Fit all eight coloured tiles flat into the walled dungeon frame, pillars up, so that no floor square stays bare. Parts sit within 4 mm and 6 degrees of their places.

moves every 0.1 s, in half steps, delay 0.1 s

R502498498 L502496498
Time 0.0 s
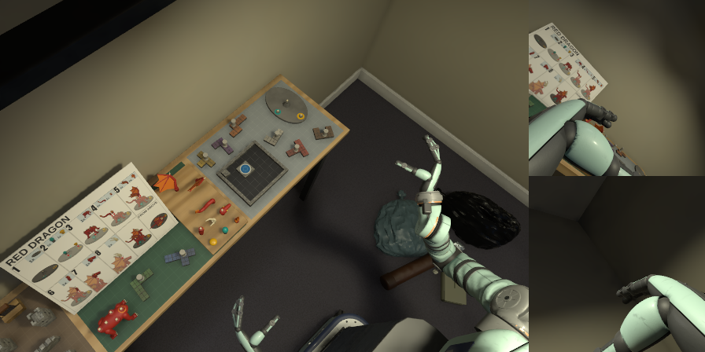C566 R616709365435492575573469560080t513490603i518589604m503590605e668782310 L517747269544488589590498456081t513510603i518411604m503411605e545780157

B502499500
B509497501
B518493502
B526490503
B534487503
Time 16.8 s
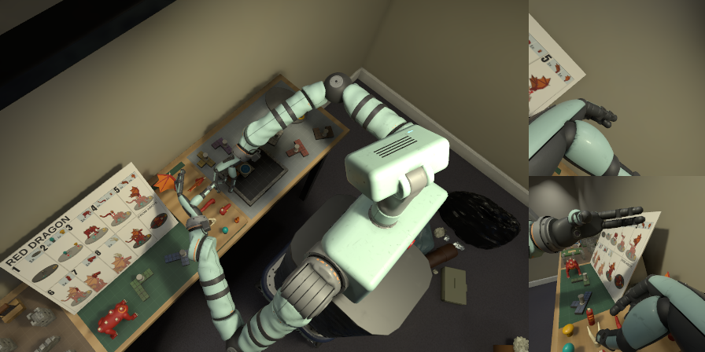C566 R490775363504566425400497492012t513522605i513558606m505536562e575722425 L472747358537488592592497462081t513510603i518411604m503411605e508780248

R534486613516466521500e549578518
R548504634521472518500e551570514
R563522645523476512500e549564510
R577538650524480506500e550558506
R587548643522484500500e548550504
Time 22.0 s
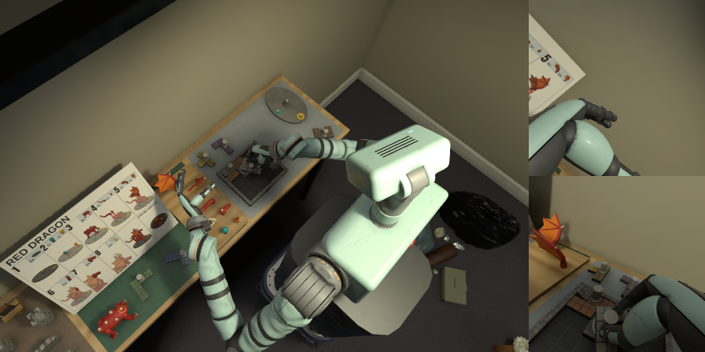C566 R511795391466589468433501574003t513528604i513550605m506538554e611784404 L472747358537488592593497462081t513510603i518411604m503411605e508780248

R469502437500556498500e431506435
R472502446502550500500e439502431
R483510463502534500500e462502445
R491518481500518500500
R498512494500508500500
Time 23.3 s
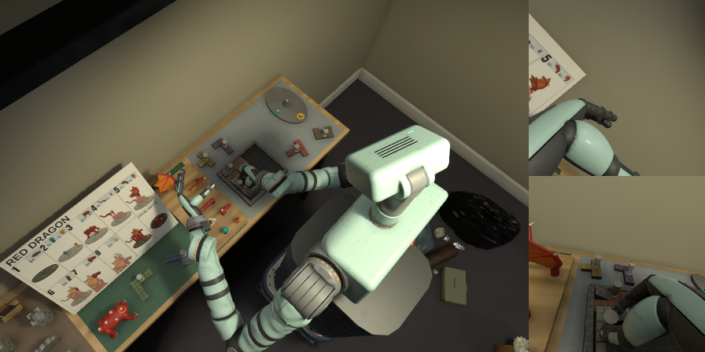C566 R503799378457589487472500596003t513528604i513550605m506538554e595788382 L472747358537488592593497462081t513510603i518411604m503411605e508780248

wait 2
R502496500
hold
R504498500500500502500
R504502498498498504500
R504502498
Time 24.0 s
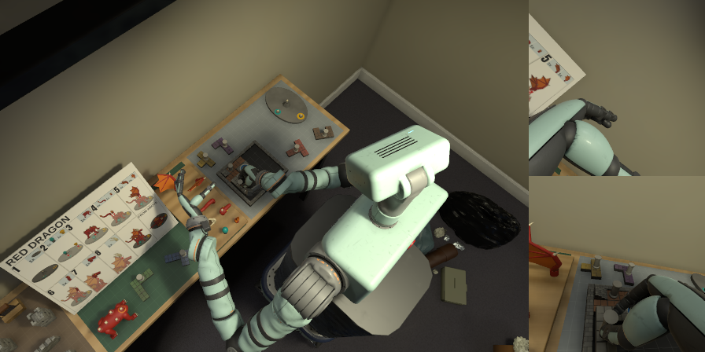C566 R503799378456589487472500596003t513528604i513550605m506538554e596788382 L472747358537488592592497462081t513510603i518411604m503411605e508780248

R504502498
R504502500
R504502500
R502504500
R502504500
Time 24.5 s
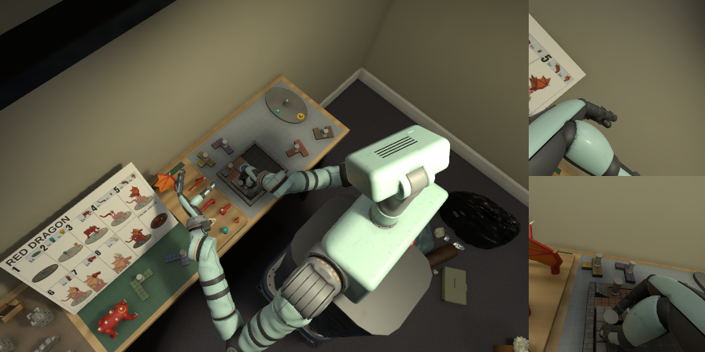C566 R503801378455588486471501596003t513528604i513550605m506538554e597788383 L472747358537488592592497462081t513510603i518411604m503411605e508780248

R502502498
hold
hold
hold
R502498502
R500502502500502502500t502506498i501495499
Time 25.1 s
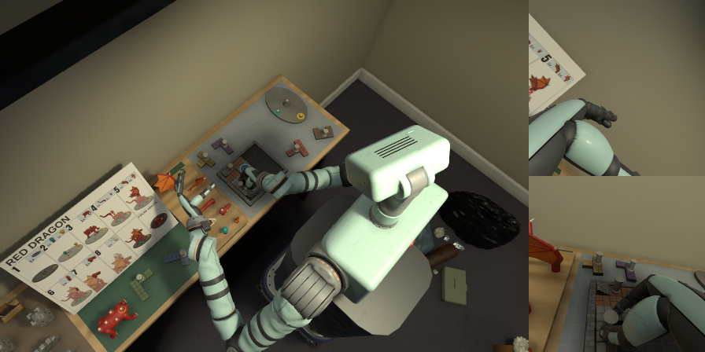C566 R503802378455588486471501596003t513528604i513550605m506538554e597788383 L472747358537488592593497462081t513510603i518411604m503411605e508780248

R500502500
R502502500t501505499i500496499
R502502500t500501500i500498499
Rt499499500i500500499
R502498500t499498500i500501500
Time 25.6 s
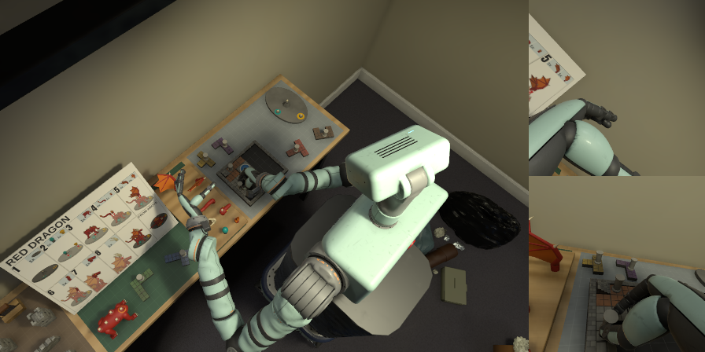C566 R503803378455588486472501596004t513528604i513551605m506538554e597788384 L472747358537488592593497462081t513510603i518411604m503411605e508780248

Rt500498500i500502500
Rt500497500i500502500
Rt500496500i500503500
Rt500496500i500503500m500498503
Ri500503500m500499503
R506488500m500498504
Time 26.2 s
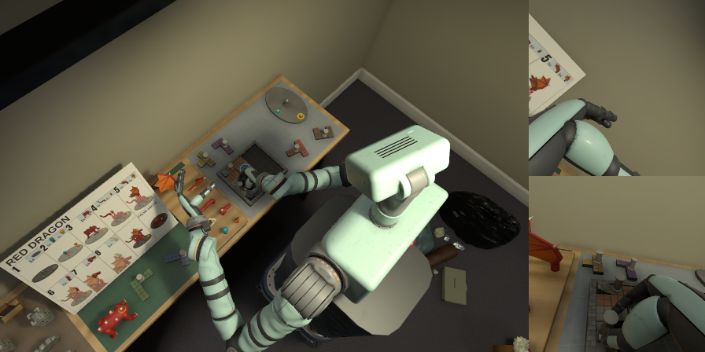C566 R503803378455588486472501596010t512523605i513555605m506537555e597788384 L472747358537488592593497462081t513510603i518411604m503411605e508780248

R508474503m500499503
R507462511500494500500m500500505e495496512
R502458522500484500500m500500502e497488536
R493468540500468502500m500500502e504472581
R484484557500452504500m500501501e515454619
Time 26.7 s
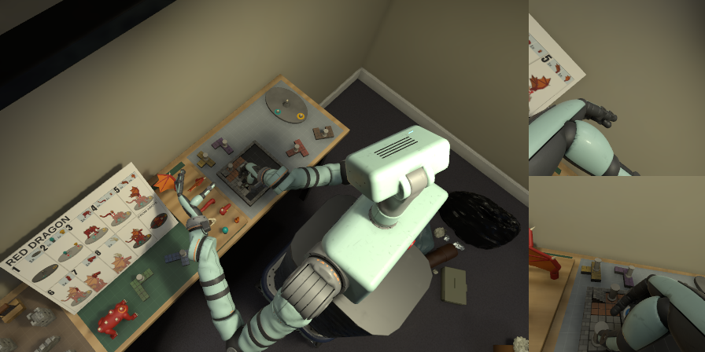C566 R504798379455588484469501595012t512522604i513557605m506536561e597787386 L472747358537488592592497462081t513510603i518411604m503411605e508780248

R483494569498444504500e525442624
R489494571496440504500
R503494570496440504500
R517494567496440504500
R531494565496440504500
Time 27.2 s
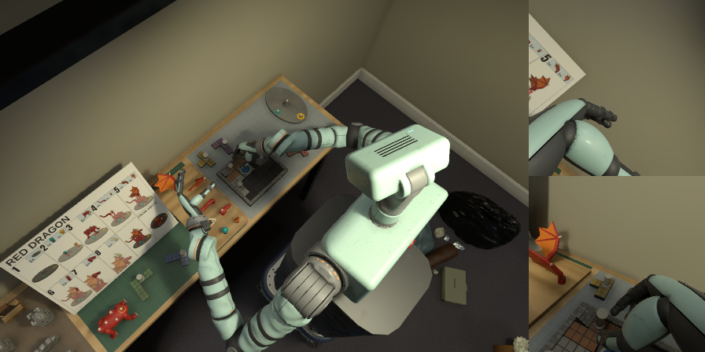C566 R501795397468587462425501566012t513522605i513557605m506536562e604772416 L472747358537488592593497462081t513510603i518411604m503411605e508780248

R543494565496442504500
R551494564494442502500e531454540
R558494561494442502500
R566496551496442502500
R577496542496440502500
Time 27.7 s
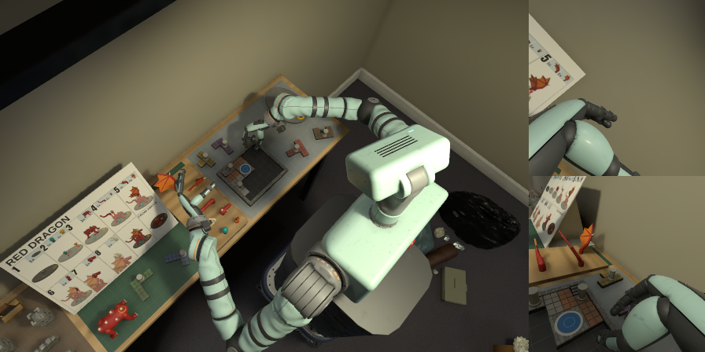C566 R511794412490585448402501521012t513522605i513557605m506536562e613759430 L472747358537488592593497462081t513510603i518411604m503411605e508780248

R588496533494440500500
R598496524494440500500
R603496516496444498500
R604496510496448498500
R586498507496456496500
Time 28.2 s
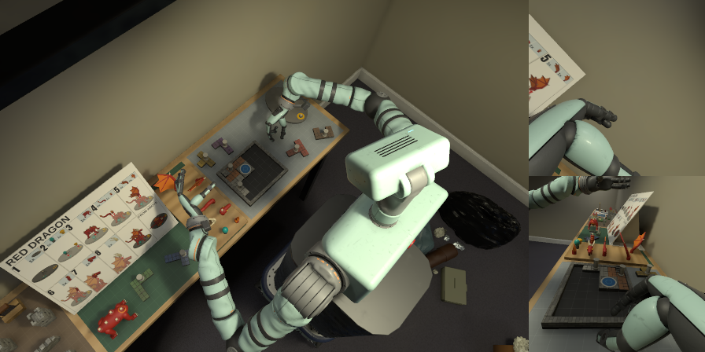C566 R538794421521582447407500463012t513522605i513557605m506536562e619754433 L472747358537488592592497462081t513510603i518411604m503411605e508780248

R560498503498470496500
R534498501498482498500
hold
hold
hold
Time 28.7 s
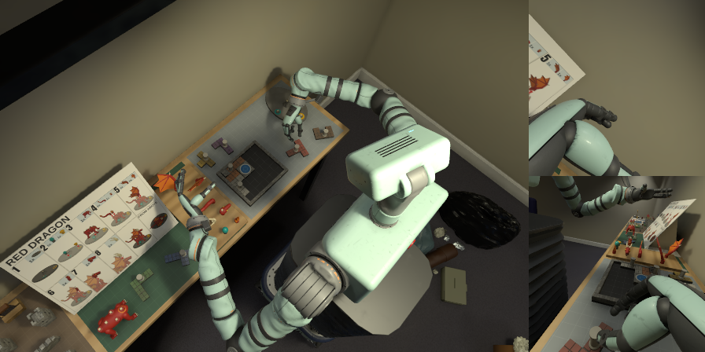C566 R552793423534581452419499441012t513522605i513557605m506536562e622752434 L472747358537488592593498462081t513510603i518411604m503411605e508780248

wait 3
R500498496
hold
R502498498
hold
R502500498
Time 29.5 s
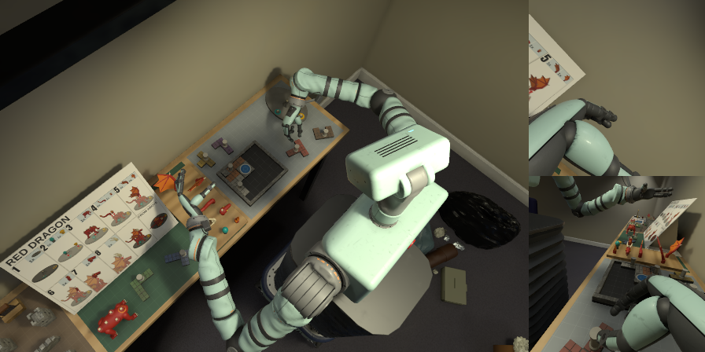C566 R552794422535581452419500441012t513522605i513557605m506536562e622752434 L472747358537488592593497462081t513510603i518411604m503411605e508780248

R505514492
R507530486
R509538485
R509540487t500504500i499498500
R509534489t500505500i499497500
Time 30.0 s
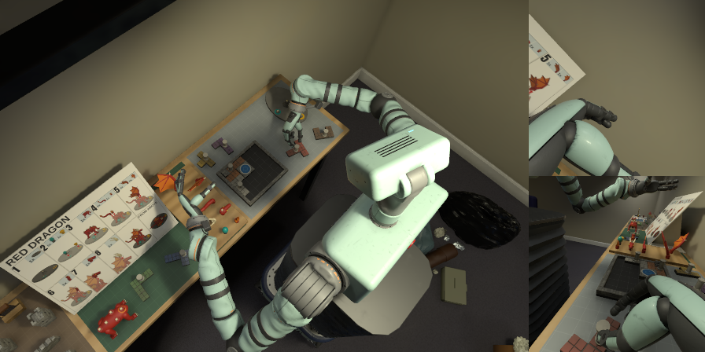C566 R553801420535581452419500441012t513522605i513557605m506536562e623756433 L472747358537488592593497462081t513510603i518411604m503411605e508780248

R507524490t500505500i500496500
R504512494t500505500i500496500
Rt500505500i500496500
Rt500505500i500496500
Rt500501500i500499500
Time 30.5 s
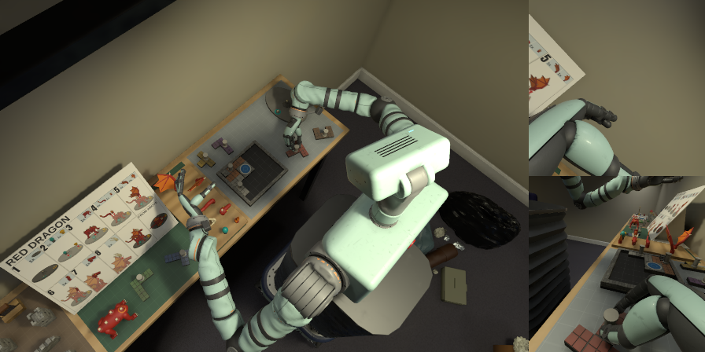C566 R554806419535581452419500441004t513528605i513553605m506536562e624759431 L472747358537488592593498462081t513510603i518411604m503411605e508780248

Rt500505498i501495498
Rt501509497i502491497m500500497
R500494500t501510497i502490497
R500482498500502500500
R495468492500508500500t501508498i501492498m500500497
R476464474500522500500i501493498
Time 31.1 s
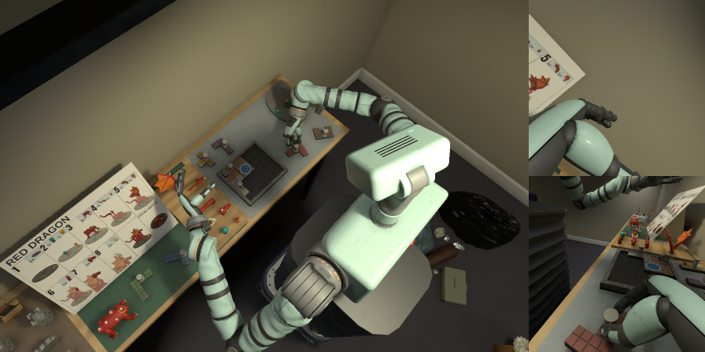C566 R554804419534581452419500442002t513529605i514551605m506537559e624758431 L472747358537488592593497462081t513510603i518411604m503411605e508780248

R459466455500538500500m500500497
R448470444500550500500t501507498m500500497
R442476439502556500500
R441484437502558502500i500494498m500500498
R441490437500558502500e503528482
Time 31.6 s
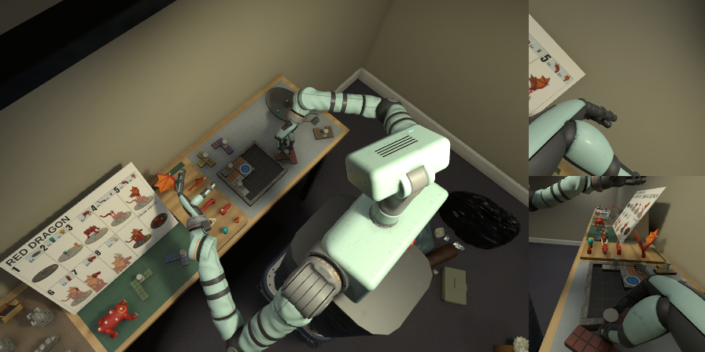C566 R542797407516581444403501474002t513529605i514551605m506537555e629759431 L472747358537488592592498462081t513510603i518411604m503411605e508780248

R441494437500558502500e492534477
R443496435500558502500m500501500e480542470
R441498433500556502500e467556457
R441500433500556502500e455570436
R445500438502554502500
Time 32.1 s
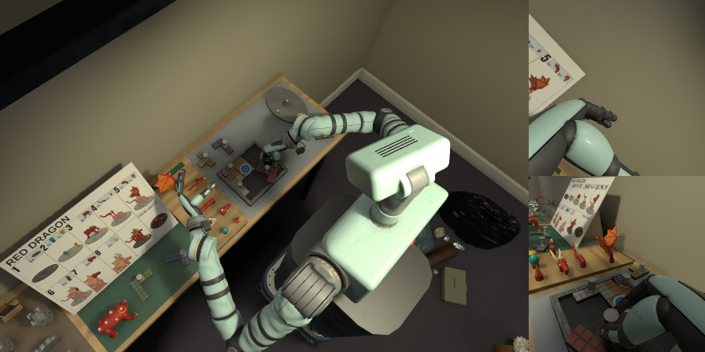C566 R526796392488582443403501522002t513529605i513552605m506537554e625769423 L472747358537488592592497462081t513510603i518411604m503411605e508780248

R452502446502548502500
R469510464500534502500
R485516483500518502500
R496512494
hold
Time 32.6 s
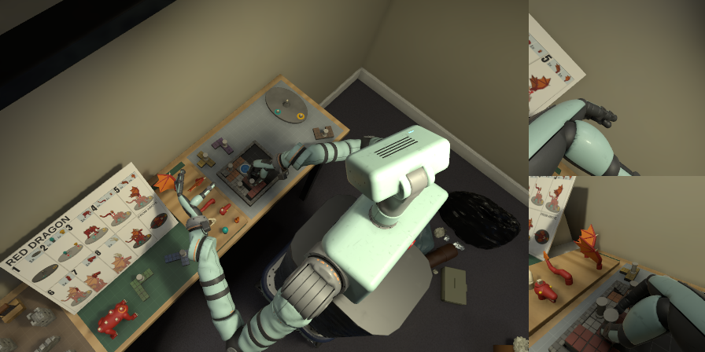C566 R513799378466581453419500559002t513529605i513552605m506538554e616783406 L472747358537488592593497462081t513510603i518411604m503411605e508780248

hold
hold
hold
R500500500
R498502500498498498500
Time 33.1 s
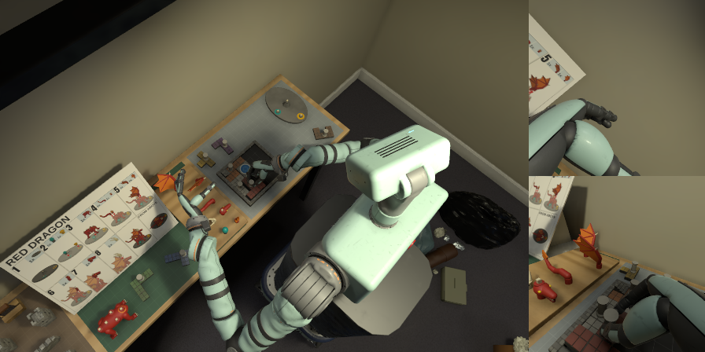C566 R513800378465581453420500560002t513529605i513552605m506538554e616784405 L472747358537488592593497462081t513510603i518411604m503411605e508780248

R500502500496498498500
R502502502
R502502500
R502502498
R502504498
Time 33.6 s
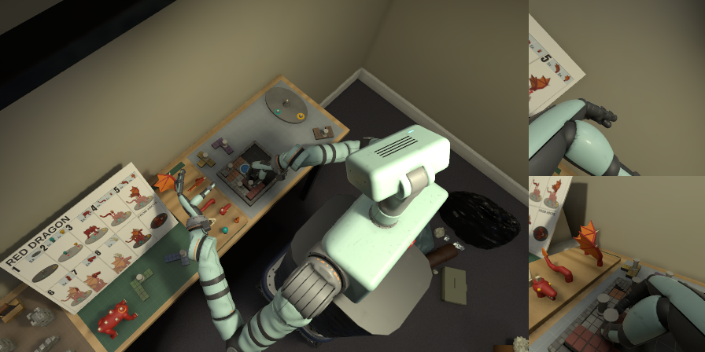C566 R512801378466581452419502559002t513529605i513552605m506538554e616784406 L472747358537488592593497462081t513510603i518411604m503411605e508780248

R502504500
hold
hold
R502498500
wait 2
R502500498
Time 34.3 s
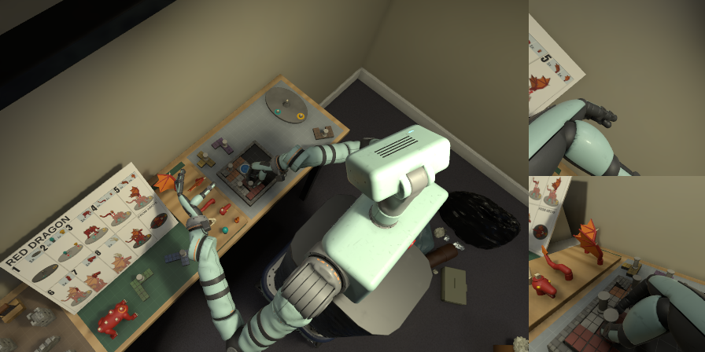C566 R512802378466581452419502559002t513529605i513552605m506538554e616784405 L472747358537488592593497462081t513510603i518411604m503411605e508780248

R502502496
R500502496
R500502498t501505499i501495499
R502502498t500502500i500498500
Rt500499500i500501500
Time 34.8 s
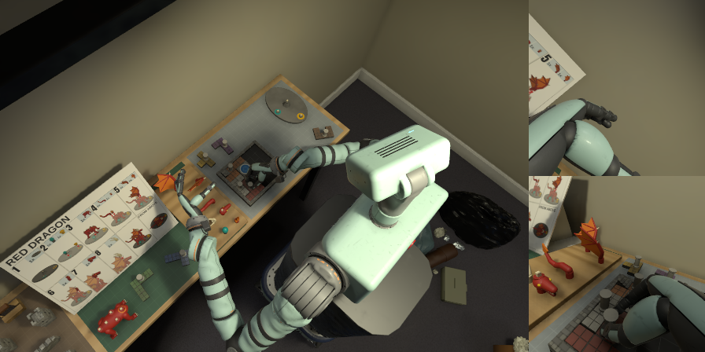C566 R512804378466581452419502559003t513529605i513552605m506538554e616784405 L472747358537488592593497462081t513510603i518411604m503411605e508780248

Rt500499500i500501500
Rt500498500i500502500
Rt500497500i500502500
Rt500493500i500505500m500500501
Ri500503500m500499504
Rt500496500m500499505
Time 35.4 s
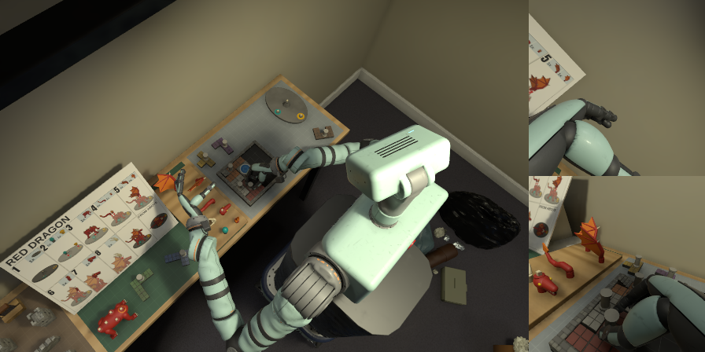C566 R512804378466581452419502559009t512525605i513555606m506538554e616784405 L472747358537488592593497462081t513510603i518411604m503411605e508780248

Rm499500505
R504492502m499500504
R506476504
R501464512500502502500m500500502
R488460523500510502500
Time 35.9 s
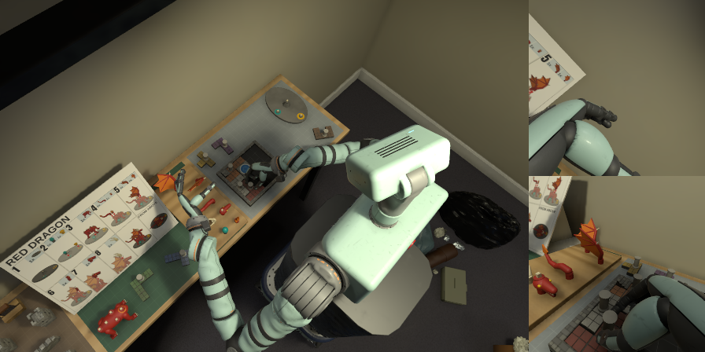C566 R512802378466581451419502559013t512521605i513557606m505537561e616784405 L472747358537488592592497462081t513510603i518411604m503411605e508780248

R467462538498524504500
R440476552496538506500
R419490562495548508500e434502467
R411496565495554508500e424494468
R411496563495554510500e419474490
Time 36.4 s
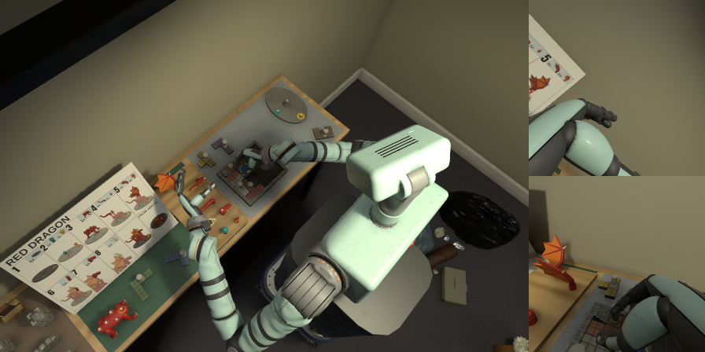C566 R499795390452578460437501578013t512521605i513557606m505537562e606783402 L472747358537488592593497462081t513510603i518411604m503411605e508780248

R413494562497552510500e417456508
R426492554499546510500e421452506
R449494540501534508500e442466496
R470494524502520504500
R489496509
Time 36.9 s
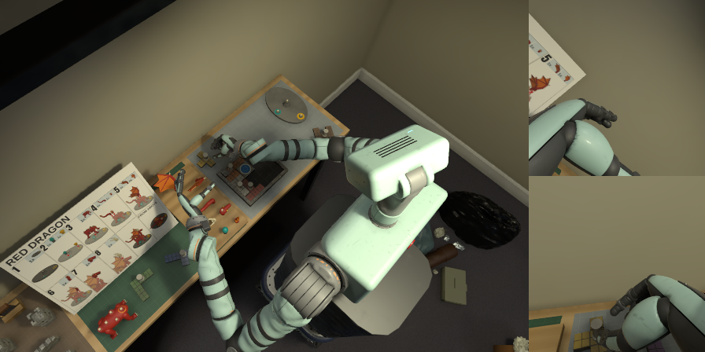C566 R478794405434573481473501596013t512521605i513557606m505537562e586774401 L472747358537488592593497462081t513510603i518411604m503411605e508780248

hold
hold
R502496500
hold
hold
R502496502500502500500
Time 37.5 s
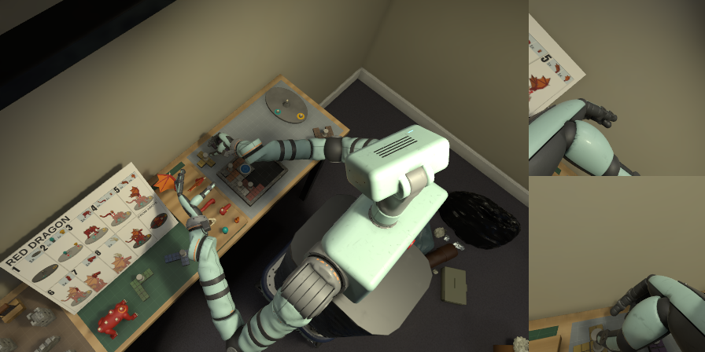C566 R475794407432572485479500598013t512521605i513557606m505537562e584773400 L472747358537488592593497462081t513510603i518411604m503411605e508780248

hold
hold
R496512500
R488530497
R486536497
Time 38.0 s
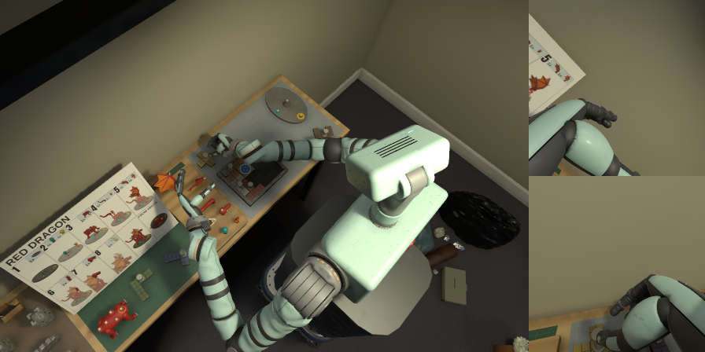C566 R474796407432572486479500598013t512521605i513557606m505537562e583773399 L472747358537488592593497462081t513510603i518411604m503411605e508780248

R486538499t501505500i500496500
R488534497t500507500i500494500
R492524497i500494500
R498512498t500507500i500493500
Rt500506500i501493500
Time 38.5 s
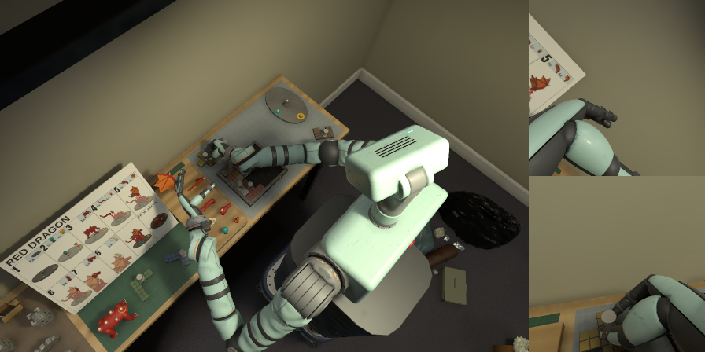C566 R470806407432572486479500598004t513527605i513552606m505537562e579772396 L472747358537488592593497462081t513510603i518411604m503411605e508780248

Rt500504499i500496499
Rt500507497i501492497m500500499
Rt501511495i502488495m500500497
Rt501512495
R502494500t501511496i502490496m500500497
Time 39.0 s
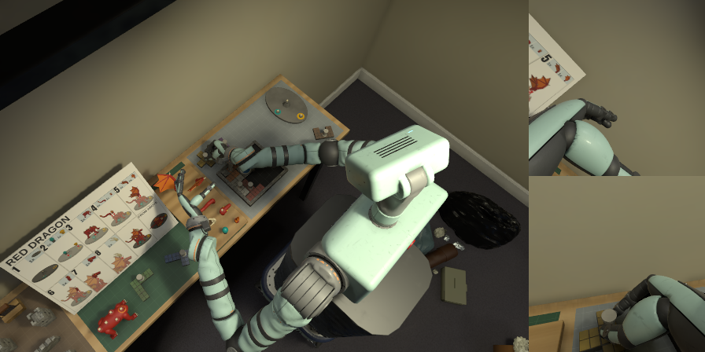C566 R470806407432572486479500598002t513528605i513550606m505537560e579772396 L472747358537488592593497462081t513510603i518411604m503411605e508780248

R504478500t501510497i502491497m500500497
R504460500500498502500t501508498i501493498e501492514
R508446499500494502500t500504499i500496499m500500497
R516436497500488500500
R537446491500470500500m500500499
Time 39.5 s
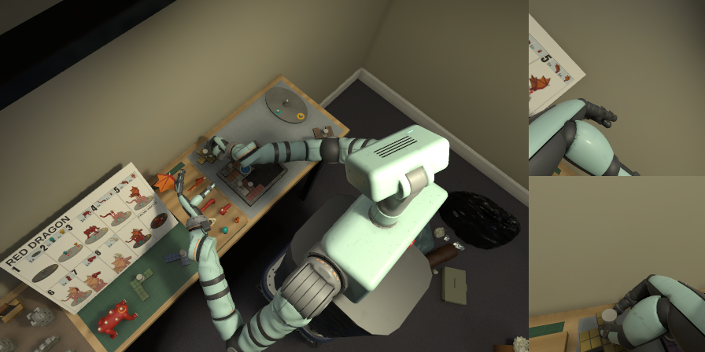C566 R471797406432572483476500597003t513528604i513551606m505537556e580772398 L472747358537488592592497462081t513510603i518411604m503411605e508780248

R557464484500450500500m500500501e567498571
R570478481500440500500e576484584
R574484478500438500500t501506498i501494498e576468586
R574490478500436500500t501507498
R572494475498434500500i501493498m500500499
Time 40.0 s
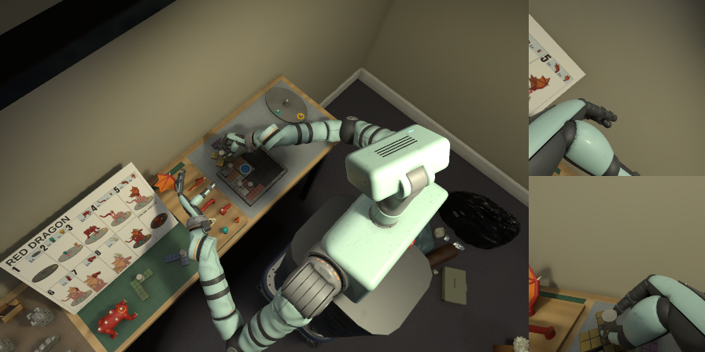C566 R488790400448572455434499575003t512528604i513551606m505537557e597769416 L472747358537488592592498462081t513510603i518411604m503411605e508780248

R570496475498434498500t501507498m500500498
R570498477498436498500
R570498479498438500500e527442540
R570496479498438500500m500500499e520470522
R566496477500438500500
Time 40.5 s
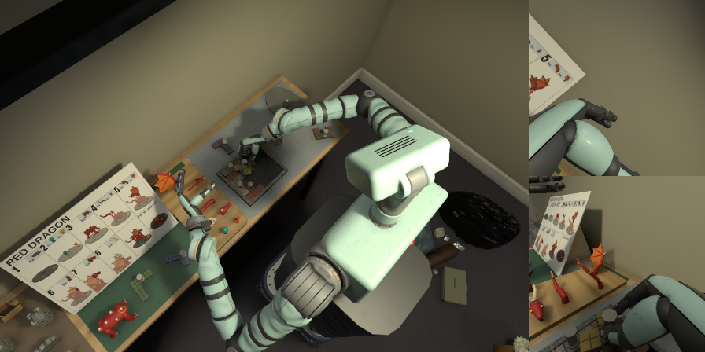C566 R508790393483573434403500525003t512528604i513550606m505537555e609753432 L472747358537488592592497462081t513510603i518411604m503411605e508780248

R560500476498442502500
R546518481498458500500
R527536490500474500500
R512540495500488500500t501506499i501494498
R504534498t501505499m500500501
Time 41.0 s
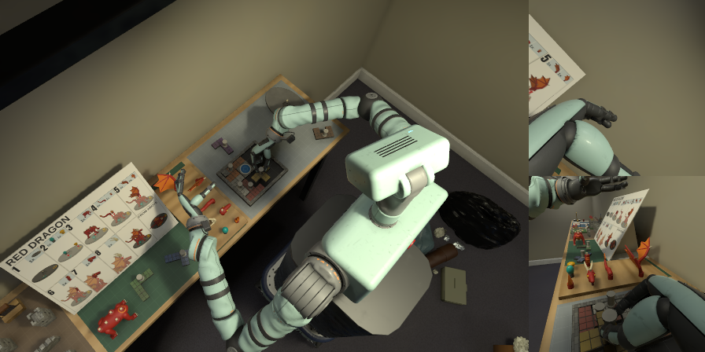C566 R520794389508573432401499487003t513528604i513550606m505537554e611755432 L472747358537488592593498462081t513510603i518411604m503411605e508780248

R502520500i501495498
Ri501496499m500500502
hold
R502498498t501505499i500496499
hold
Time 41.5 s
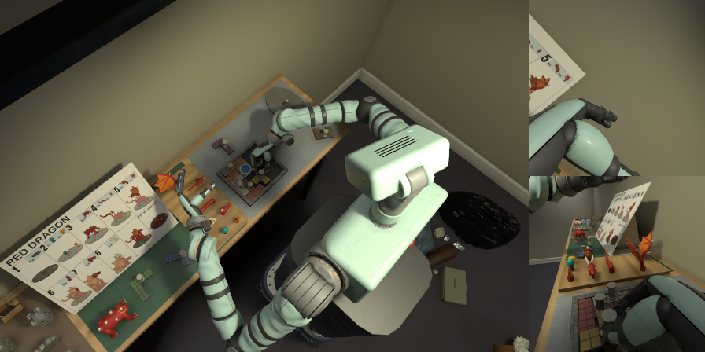C566 R520799389509572432401499486003t513528605i514551606m505537556e611758430 L472747358537488592593498462081t513510603i518411604m503411605e508780248

hold
hold
hold
R500500498498498500500
R498502498496498498500
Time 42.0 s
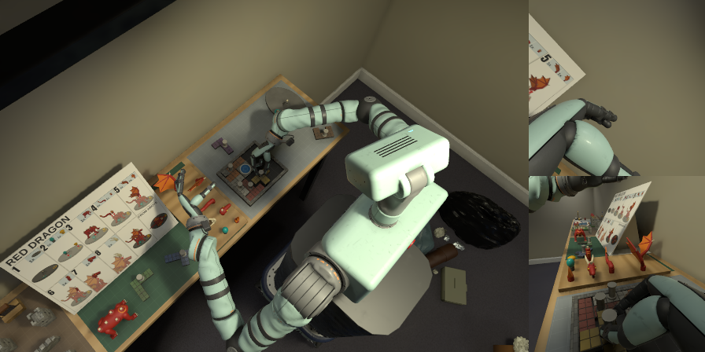C566 R520799389510572432401500486003t513528605i513551606m505537556e611758430 L472747358537488592593497462081t513510603i518411604m503411605e508780248

R498502500
R500502500
R502502498
R502504498
R502504500
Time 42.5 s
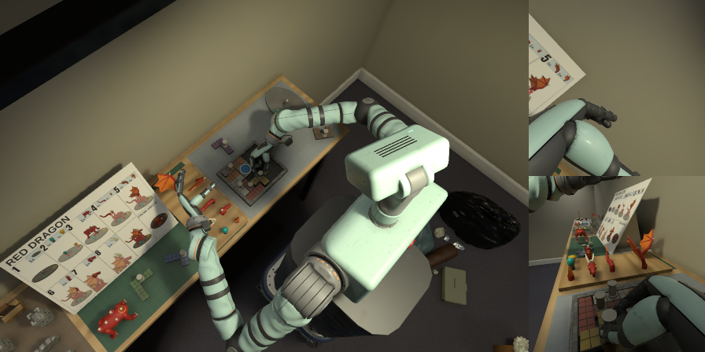C566 R520801388511571431401500485003t513528605i513551606m505537556e610759429 L472747358537488592593497462081t513510603i518411604m503411605e508780248

R502504500
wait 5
R502498498
hold
hold
hold
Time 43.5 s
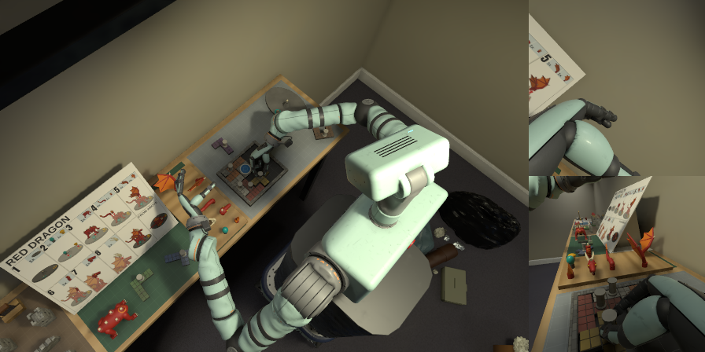C566 R520802388511571431401500485003t513528605i513551606m505537556e610760429 L472747358537488592593497462081t513510603i518411604m503411605e508780248

R502500496500498500500
R502502494
R502502496
R502502498t500503499i501496499m500500501
R502502498t500501500i500499500
Rt500499500i500501500m500500499
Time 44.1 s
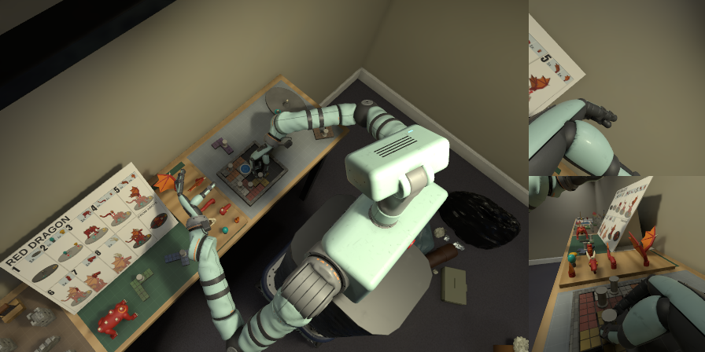C566 R520803388511571431401501484003t513528605i513551606m505537556e610761428 L472747358537488592593497462081t513510603i518411604m503411605e508780248

Rt500499500i500501500m500500499
R502498500t500498500i500502500
Rt500497500i499503500
Rt500494500i499505500m500500501
Rt500496500m500500502
hold
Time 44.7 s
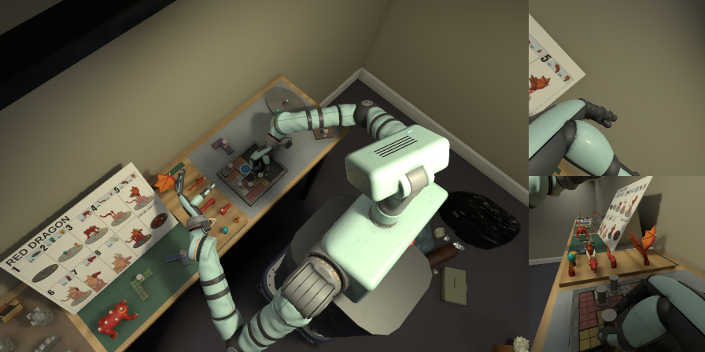C566 R520804388511571431401500484009t512524605i512555606m505537556e610761428 L472747358537488592593497462081t513510603i518411604m503411605e508780248

Rm500500502
R500492500m500500502
R500478504
R505464512502496500500m500500502
R520458526504488502500
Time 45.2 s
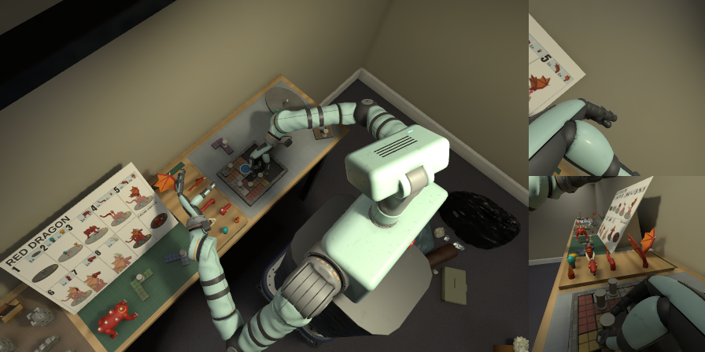C566 R520801388512571431401500484013t512522605i512558606m506537559e609760428 L472747358537488592593497462081t513510603i518411604m503411605e508780248

R539462541508480503500m500500502
R564474555512466503500
R585486565514454505500m500500502
R595492569515450507500
R597494572515448507500
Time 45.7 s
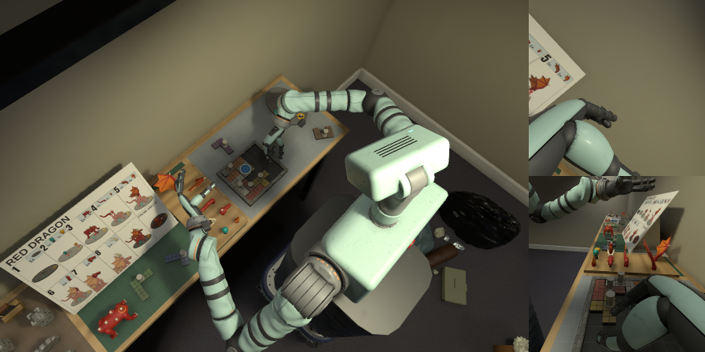C566 R533795401525578442408500460013t512522605i512558606m506537561e615752434 L472747358537488592592497462081t513510603i518411604m503411605e508780248

R597492572513448509500
R597492570513448511500
R599494570513448511500
R599494570511450513500
R597494570509450513500
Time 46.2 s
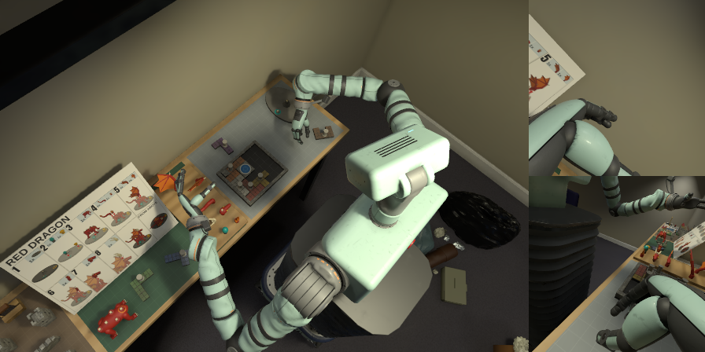C566 R560794421538587469437500423013t512522605i512558606m506537562e626745438 L472747358537488592592498462081t513510603i518411604m503411605e508780248

R589494563509454513500
R567494547505464508500
R544496529504476504500
R521498512502488502500
hold
